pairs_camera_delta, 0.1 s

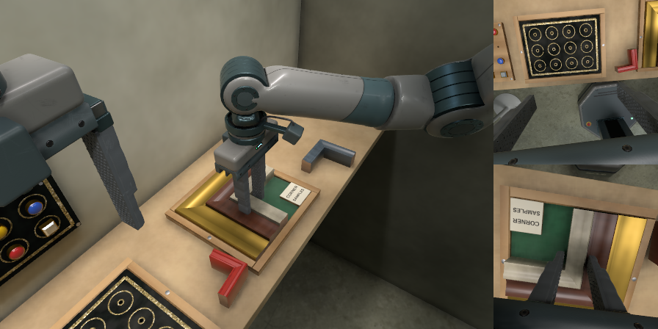R 10 72 682, 6 74 67, -59 57 -58, 37. L -152 91 288, 5 74 67, 54 -59 61, 128. Base. Camera 553, -5 -74 -67

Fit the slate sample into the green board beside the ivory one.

R: position x=+0 y=-4 z=-4 rotation rx=+0.0 ry=-0.1 rz=+0.1 grip=+7 | L: rotation rx=-0.1 ry=+0.0 rz=+0.0 | base forward=+0 left=+0 turn_left=+0.0
